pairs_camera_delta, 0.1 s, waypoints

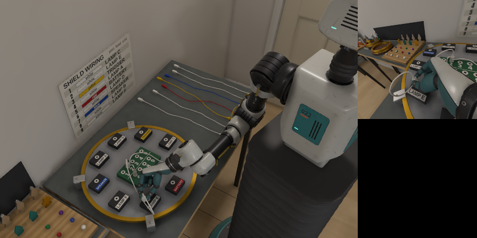R -120 271 1192, -29 96 1, -93 -28 23, 0, tips 15 37 124, 16 58 126, 7 45 63, -10 43 56, -22 42 51. Base. Camera 1142, 0 -69 -72

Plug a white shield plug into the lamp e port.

position x=+9 y=-10 z=+2 rotation rx=+0.0 ry=-0.1 rz=+0.0 grip=-1 thumb thumb_x=+1 thumb_y=+12 thumb_z=-4 index index_x=+2 index_y=-13 index_z=-4 middle middle_x=+0 middle_y=+0 middle_z=+0 ring ring_x=+0 ring_y=+0 ring_z=+0 little little_x=+1 little_y=-2 little_z=+1 | base forward=+1 left=+0 turn_left=+0.0
